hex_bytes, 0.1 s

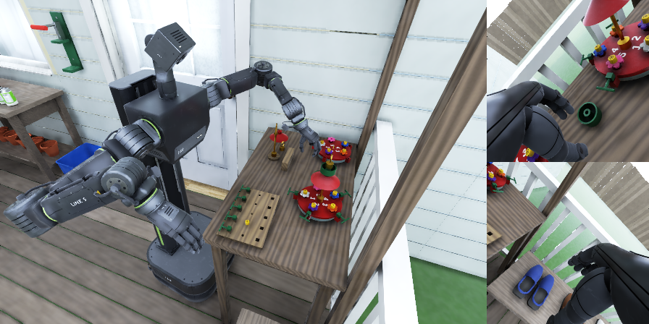R -150 525 369, 0 100 0, 95 1 -33, 81, tips 13 -10 103, 18 89 104, 3 90 105, -11 90 102, -24 88 86. L 284 658 898, 4 100 -2, -83 5 56, 42, tips 12 -12 104, 19 -66 106, 5 -67 105, -8 -34 55, -18 -33 50. Base. Camera 774, 0 62 78, 100 0 0

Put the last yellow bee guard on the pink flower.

80080080080080080000080080080080080080080080080080080080080080080093A8217E280880A8157AE800800800800800800800800800800800800800800800800800800
